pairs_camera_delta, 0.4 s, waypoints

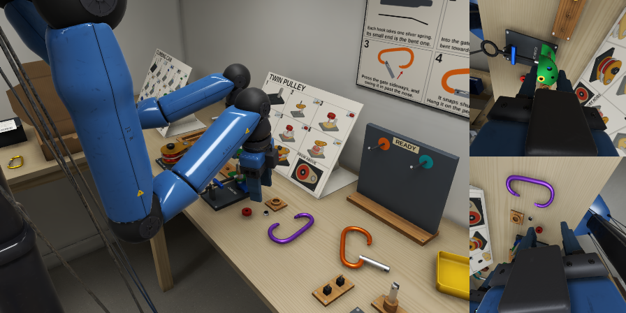R 64 78 879, 12 83 55, -44 54 -72, 51. L 14 -17 1080, 4 87 50, 77 -34 54, 41. Base. Camera 652, -4 -87 -49

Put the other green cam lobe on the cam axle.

L: position x=+1 y=+20 z=+11 rotation rx=+0.0 ry=-0.8 rz=-0.4 grip=-9 | base forward=+0 left=+0 turn_left=+0.0
